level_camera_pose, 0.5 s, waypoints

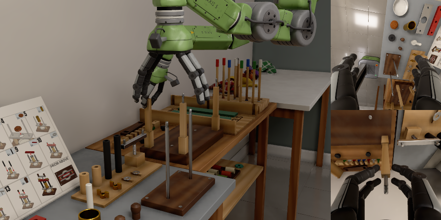R -80 335 1362, -40 89 21, -49 -1 -87, 25, tips 18 -21 147, 18 21 147, -18 20 147, -18 -20 146. L 8 193 839, 0 100 0, -92 0 39, 126, tips 18 74 147, 18 -74 147, -18 -74 147, -18 74 147. Base. Camera 1301, 0 26 96, 100 2 0
R480584591460589521451499413025t500500500i500500500m500500500r500500500 L502548460500600500408500539126t500500500i500500500m500500500r500500500 B500500500

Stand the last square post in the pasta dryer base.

R481568592461589521451499413025t500499500
